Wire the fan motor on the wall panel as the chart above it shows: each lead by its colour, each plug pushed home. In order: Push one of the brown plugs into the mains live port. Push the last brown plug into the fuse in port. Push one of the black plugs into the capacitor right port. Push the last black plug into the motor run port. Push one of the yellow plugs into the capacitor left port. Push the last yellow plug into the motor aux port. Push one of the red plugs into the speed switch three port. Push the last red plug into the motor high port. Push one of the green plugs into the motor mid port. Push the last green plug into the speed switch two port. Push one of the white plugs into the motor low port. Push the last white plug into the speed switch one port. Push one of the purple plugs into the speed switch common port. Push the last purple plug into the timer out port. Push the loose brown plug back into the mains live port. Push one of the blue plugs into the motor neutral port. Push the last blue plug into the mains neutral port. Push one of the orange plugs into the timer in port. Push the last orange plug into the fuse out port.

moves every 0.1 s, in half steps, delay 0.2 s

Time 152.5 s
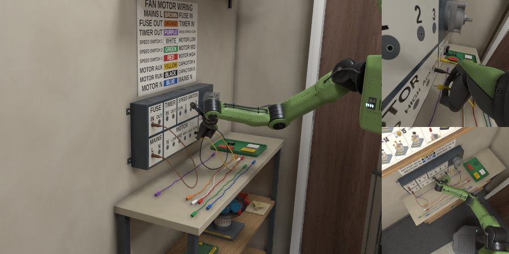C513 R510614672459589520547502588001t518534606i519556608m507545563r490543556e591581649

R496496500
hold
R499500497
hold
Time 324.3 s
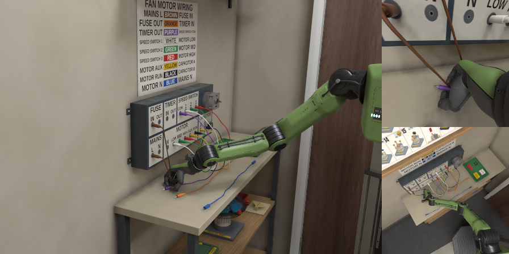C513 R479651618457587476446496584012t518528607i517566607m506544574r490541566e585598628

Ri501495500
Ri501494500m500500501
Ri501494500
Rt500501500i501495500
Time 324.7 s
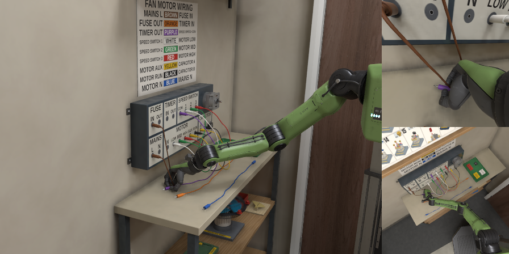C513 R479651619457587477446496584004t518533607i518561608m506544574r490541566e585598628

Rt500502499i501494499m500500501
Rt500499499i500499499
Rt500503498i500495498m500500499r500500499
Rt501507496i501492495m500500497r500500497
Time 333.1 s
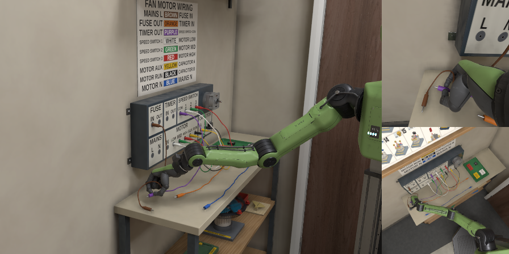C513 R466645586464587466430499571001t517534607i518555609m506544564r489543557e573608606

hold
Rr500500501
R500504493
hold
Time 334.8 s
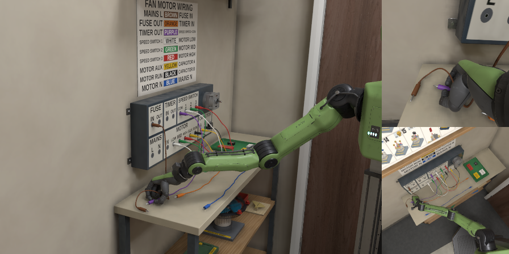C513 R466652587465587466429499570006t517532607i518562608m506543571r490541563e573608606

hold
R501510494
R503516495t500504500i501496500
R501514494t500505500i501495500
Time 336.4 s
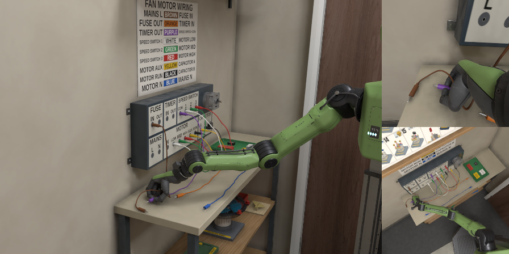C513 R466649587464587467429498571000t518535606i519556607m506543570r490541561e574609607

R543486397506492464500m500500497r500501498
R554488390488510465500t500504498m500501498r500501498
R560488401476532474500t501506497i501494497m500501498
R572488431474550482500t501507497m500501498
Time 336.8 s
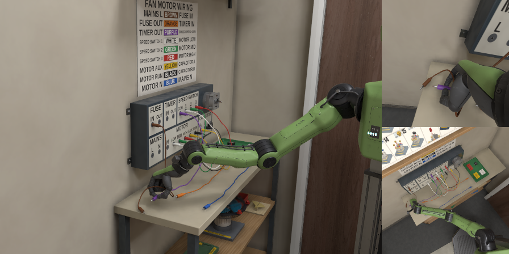C513 R472643575482594470425507566000t518534606i519556608m506543566r490542558e570606598

R584490462476560486500i501493497r500501499
R598494484482564491500t501508496i501492496
R605498496484562495500t501509495i501491495
R598502503489552498500
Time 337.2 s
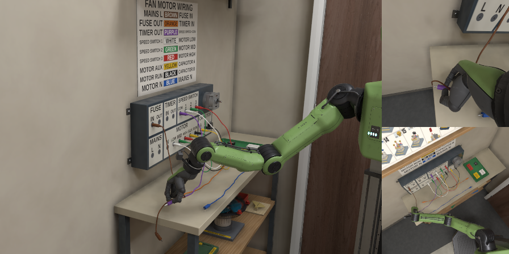C513 R490640562482589458457532585001t518535606i519555608m506545563r490543556e576612593

R579506505493538500500
R547510496497522501500
hold
R507512481
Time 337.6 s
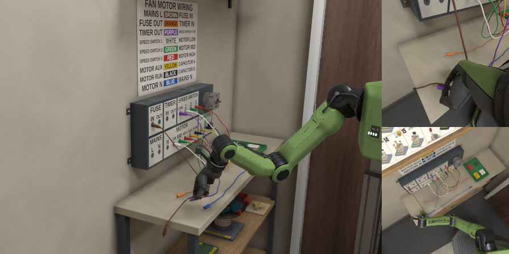C513 R507638565470586459484538591000t518535606i519555608m506545563r490544556e582618597

hold
R505510484499504502500
hold
hold
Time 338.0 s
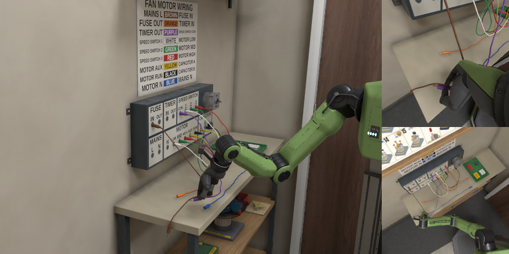C513 R509638565470586460487538592000t518535606i519555608m506545563r489544556e583619597

R505510484
hold
hold
R504506486
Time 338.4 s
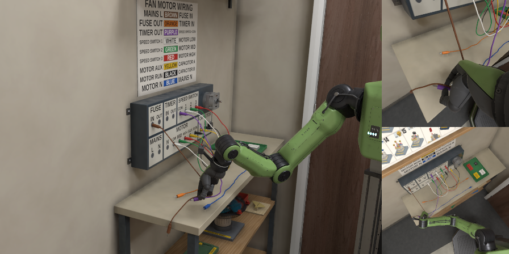C513 R509638565470586460487538592000t518535606i519555608m506545563r489544556e583619597

R504496486e503488499
R505484484e504476500
R505472484e504464500
R502462485e501458498
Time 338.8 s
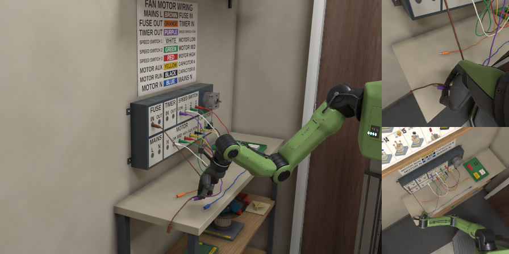C513 R509637565470587460487538592000t518535606i519555608m506545563r489544556e583616597

R501452487t501508496i502493496e495452497
R501450487t500505498i501495498e493452496
R499452486i501496498e493452496
R499456486r500499501e496454495
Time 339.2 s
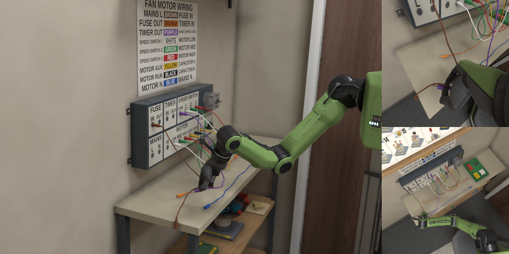C513 R509629565469586460488539591000t518535606i519555608m506545563r490543556e583609598

R502458485m500500501e496454495
R502460485e498454496
R502460485e498454496
R502458485e496454495
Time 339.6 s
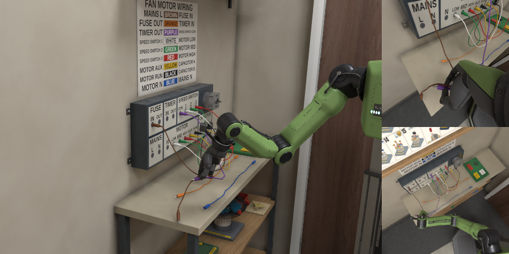C513 R509618565468586460488538592001t517534607i519556608m506545563r490543557e583600598

R501460482e496456495
R501462482e496456495
R503462483e496456495
R502460485e496456495
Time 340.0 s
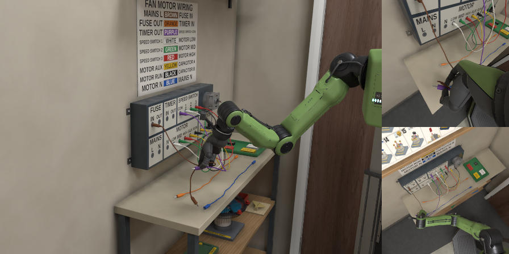C513 R509609565468586460488539592001t517535606i519556608m506545564r490542557e583590598

R502462485e496456495
R500460484e496454495
R501460482e496454495
R501460482e496456495
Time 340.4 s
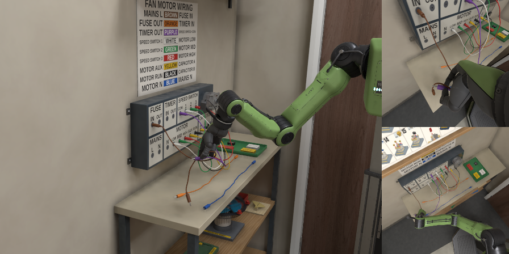C513 R509600566468586460488539592001t517535606i519556608m506545564r490542557e583582598

R503462483e498456496
R503466483e499456497
R503474483e499460497
R501484482e498474496
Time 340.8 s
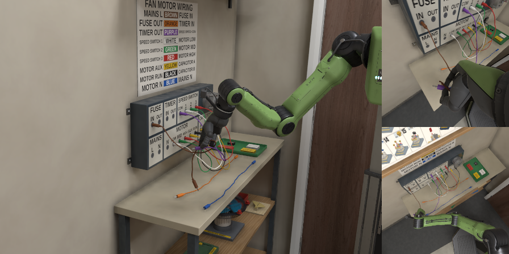C513 R509590566468586460488539591001t517535606i519556608m506545564r490542557e583570598

Re496488495
hold
hold
hold
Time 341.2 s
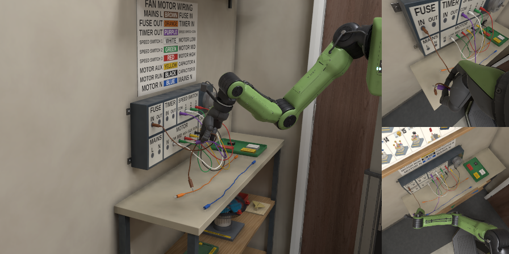C513 R509587566468586460488539591001t517535606i519556608m506545564r490542557e584567598

hold
hold
hold
hold
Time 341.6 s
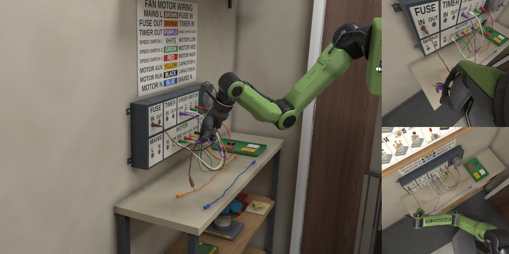C513 R509587565468586460488539591001t517535606i519556608m506545564r490542557e584567598

hold
hold
hold
R503502483
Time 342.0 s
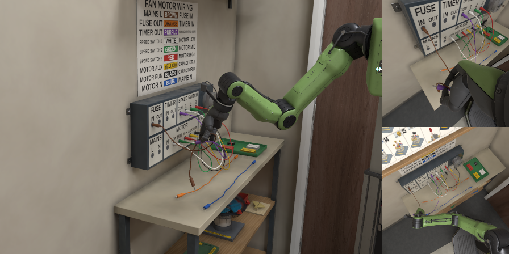C513 R509587565468586460488539591001t517535606i519556608m506545564r490542557e584567598

hold
hold
R497496510505506503500
R490490540509512508500
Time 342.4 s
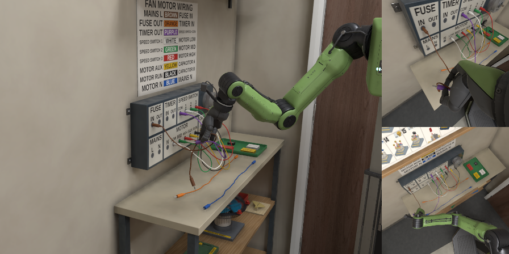C513 R509587566468586460488539591001t517535606i519556608m506545564r490542557e584567598

R489486573512518514500
R490482594516524519500
R492478607517528522500
R493476608519528523500
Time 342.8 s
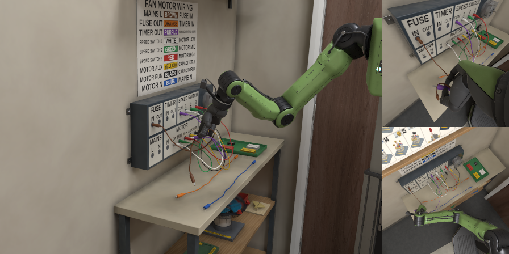C513 R507585577460586467494533594001t517535606i519556608m506545564r490542557e583566606

R495476609521530524500
R495478609520530521500
R497492610521532515500
R495510609519536504500
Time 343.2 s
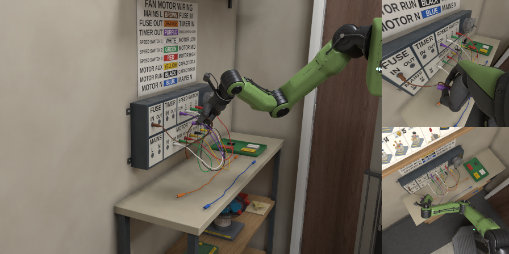C513 R505579607440579492512519598001t517535606i519556608m506545564r490542557e585559630

R483534586511540486500
R472548558499538471500i501495497
R463532531491528469500t501507497i501494497
R457508516488516477500i501493496m500500499r500501499
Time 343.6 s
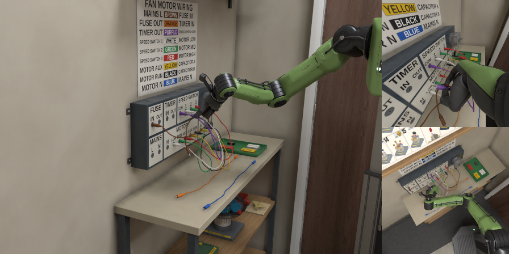C513 R503582630443581516538508592001t517535606i519556608m506545564r490543557e582555632

R460498513488506488500t501508496i501492496
R466498514492500498500t501509495i501491495
R480498509t501510495
Rt501509496i501492495
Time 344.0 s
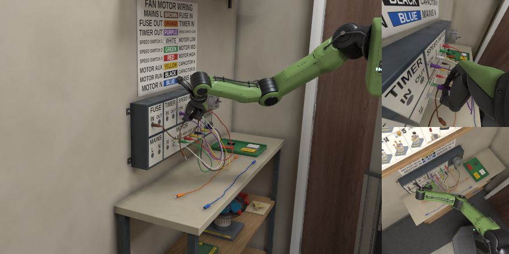C513 R495585634457589515548508587000t517535606i519555608m506545563r490543556e574551625

R499500497t500506498i501495497
Rt500505498
Rm500500501r500499501
hold
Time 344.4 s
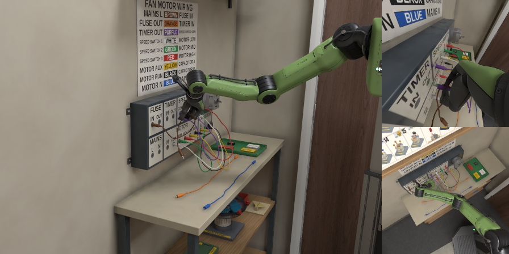C513 R492585636457589513548510587000t517535607i519555608m506545563r490543556e573549624

hold
hold
hold
hold
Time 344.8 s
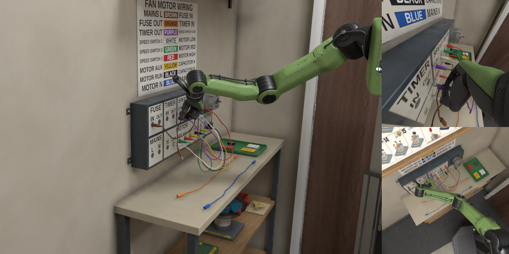C513 R492585636457589513548510587000t517535607i519555608m506545564r490543557e573549624

R502496501502498501500
R500492504
R494494506
R489496507499500502500
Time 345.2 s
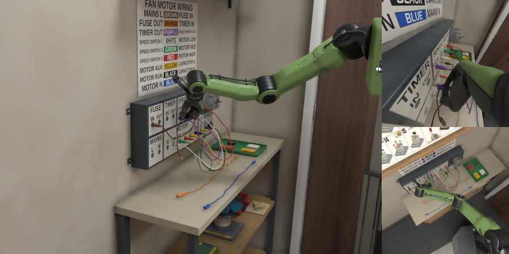C513 R492585636456589514547510588000t517535607i519555608m506545564r490543557e573549624

R488500504499500502500
R491500504499500502500
R492500502497500501500
R492498502
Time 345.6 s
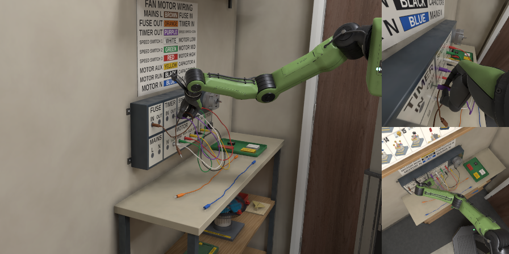C513 R490584638455589513547511588000t517535607i519555608m506545564r490543557e572548624

R495500501499500502500
Rt502506498i501494497
Rt502507497i501493496m500500499r500500499
R500500500t502508497
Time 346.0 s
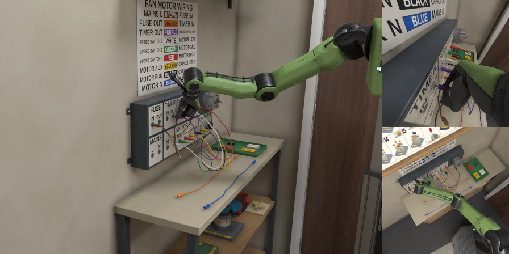C513 R488584639455589511547512588000t516535606i519556608m506545564r490543557e571547623

Rt502509496i502491495r500501499
hold
Rt502509495
hold
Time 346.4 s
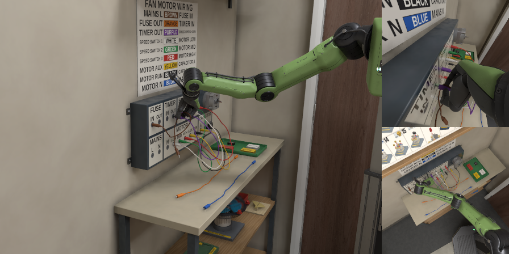C513 R488584639455588511547513588000t516535606i519556609m506545563r490543556e571547623

Rt503512494i502488493
Rt503518489i503482488m500500501r500499501
R499498497t504521487i504480485
Rm500501500
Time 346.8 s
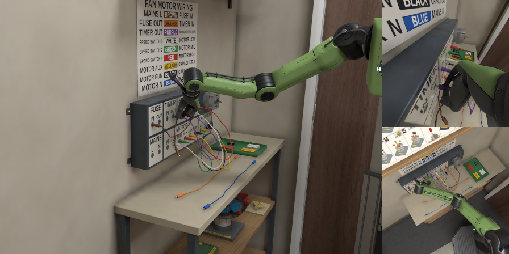C513 R488584639455588511547513588000t516535606i519556609m506545563r490543556e571547623

R498498499499500502500r500501499
R492498502m500500499
R485498505496500502500
R483498506496500502500
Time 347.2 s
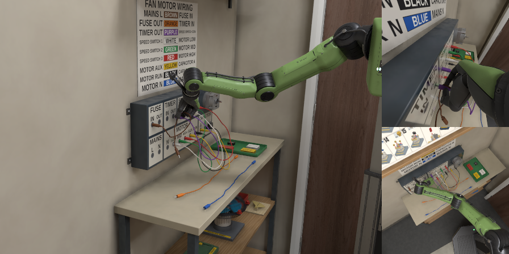C513 R488584639455588511547513587000t516536606i519556609m506545563r490543556e571546623

R480500509496500502500
R480500509496498502500
R484502507
R488502504498500503500
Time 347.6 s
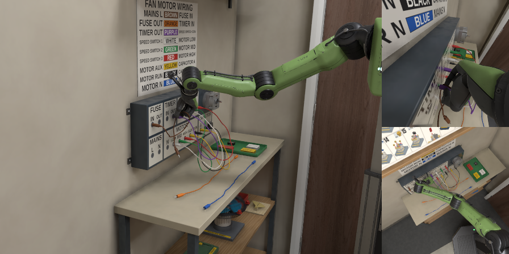C513 R486583639454588509547516587000t514537606i519556609m506545563r490544556e569545622

R490502505
R492502505502498501500
R496502502
hold
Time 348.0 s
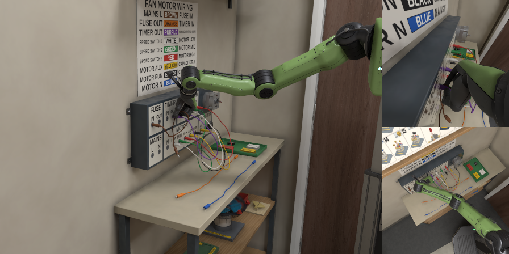C513 R485583640453588508547517587000t514537605i519556609m506545563r490544556e569544621

hold
R503502499500500500500
R507502497501500498500
Rt505514492i503485489m500499502r500499502
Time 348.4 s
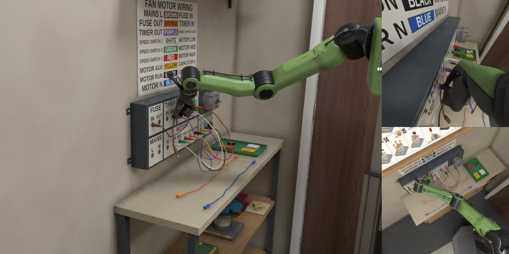C513 R485583640453588509547516587000t514537606i519556609m506545563r490544556e569545622

Rt504503497i501497495m500499506r500497506
Rt503495501i499506498m500497508r500499507
Rt503494502i499507499m500499508r500498507
Rt501494502i498507500m500501506r500499505
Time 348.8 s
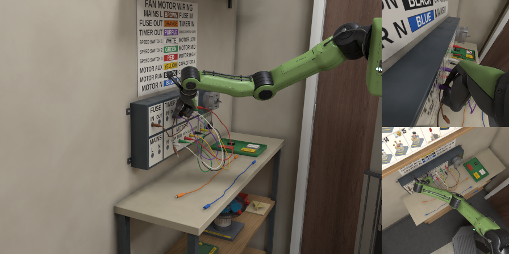C513 R485583639454588509547515587000t515536606i519556609m506544565r490542558e569545622

Rt500497500i499503500m500500502
Rt500500499m500501502
R507496497t500498499i500502500
R516488493503502499500
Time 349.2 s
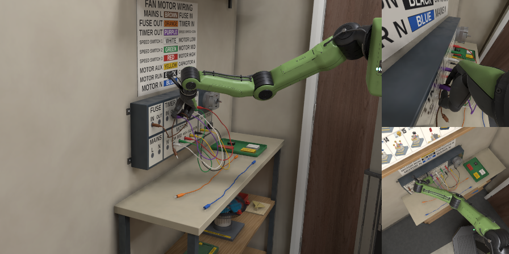C513 R485584640454588509547515587008t518530607i518564607m506543573r490540566e569545622

R528482489505504499500
R533480487507504497500
R531482488505502496500
R520490491
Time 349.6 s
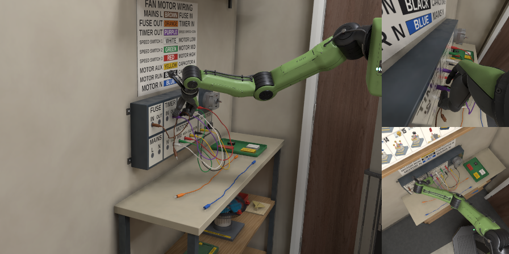C513 R488581639455588512548513587011t518528606i518566607m506544575r490540566e570546623

R508498495501500498500
hold
hold
hold
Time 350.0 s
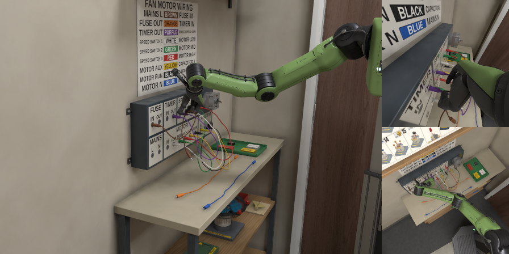C513 R492579637457589514549510586012t518528606i518566607m506544575r490540566e572547625

hold
R504498498
R502496497
hold
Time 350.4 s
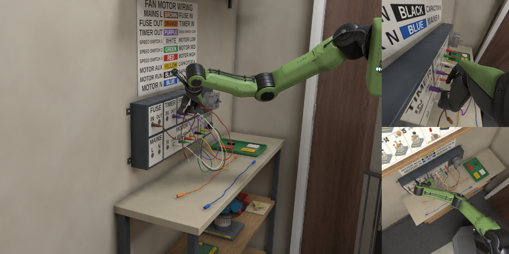C513 R492579637457589514549510587012t518528606i518566607m506544575r490540566e571547624

hold
hold
hold
hold
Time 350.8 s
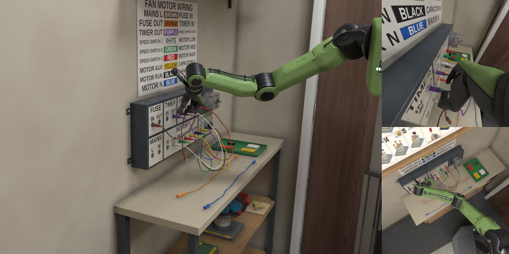C513 R492579637457589514549510587012t518528606i518566607m506544575r490540566e571547625

hold
Rt499493500i499507500
Rt497485504i497515504
Rt496485509i497517509
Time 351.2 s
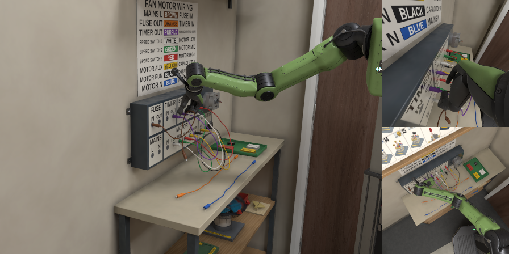C513 R492579637457589514549510587012t518528606i518566607m506544575r490540566e571547625

Rt497489508
Ri500505504
Rt501497502
Rt500498501
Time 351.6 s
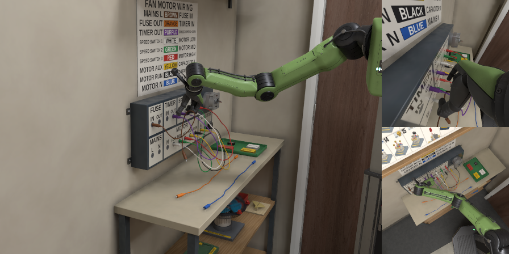C513 R492579637457589514549510587038t514511615i515585616m506544575r490540566e571547625

Rt501499500
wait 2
R509488493506496506500
R515476490510492511500
R521472489512490514500
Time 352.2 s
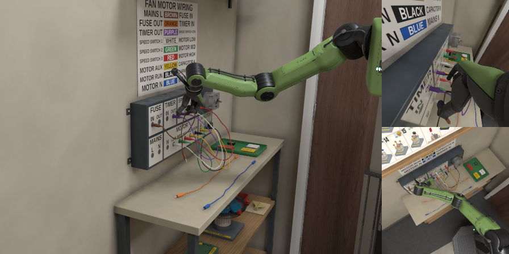C513 R492578637456589514549510587040t515509615i515585616m506544575r490540566e572547626

R520472486511488516500
R523476481514488520500
R530480474513484524500t500503497i500495494
R541490459512476523500t501512491i501488491
